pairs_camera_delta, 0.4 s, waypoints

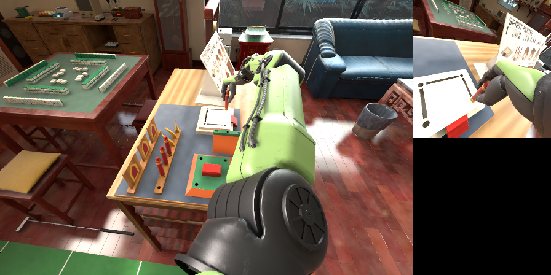R 100 -186 867, -10 74 67, -55 -60 58, 11, tips 15 33 125, 24 58 126, 6 59 125, -10 41 60. Base. Head -62 46. Camera 607, -1 -70 -72

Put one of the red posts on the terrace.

position x=+1 y=+4 z=+3 rotation rx=+0.0 ry=+0.1 rz=+0.1 grip=-11 thumb thumb_x=+1 thumb_y=+6 thumb_z=-1 index index_x=-1 index_y=-5 index_z=-2 middle middle_x=+0 middle_y=-2 middle_z=-1 ring ring_x=+0 ring_y=+0 ring_z=+1 | base forward=+0 left=+0 turn_left=+0.0
